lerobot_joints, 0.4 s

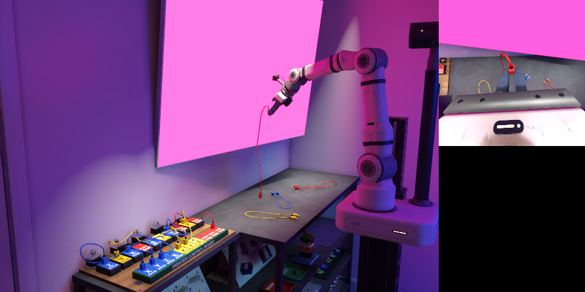R joints 112 3 102 11 35 -32, -126 -536 477, -13 -64 -76, -99 0 17, 11. Torso joints 557. Base. Camera 1651 300 654, -83 -53 -18, -54 84 0
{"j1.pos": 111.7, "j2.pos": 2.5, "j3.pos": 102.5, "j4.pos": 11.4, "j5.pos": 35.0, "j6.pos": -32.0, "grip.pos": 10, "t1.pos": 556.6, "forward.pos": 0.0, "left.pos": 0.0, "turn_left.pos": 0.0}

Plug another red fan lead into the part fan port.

{"j1.pos": 111.5, "j2.pos": 2.5, "j3.pos": 102.4, "j4.pos": 11.1, "j5.pos": 35.0, "j6.pos": -31.6, "grip.pos": 0, "t1.pos": 556.6, "forward.pos": 34.7, "left.pos": 0.0, "turn_left.pos": 0.0}
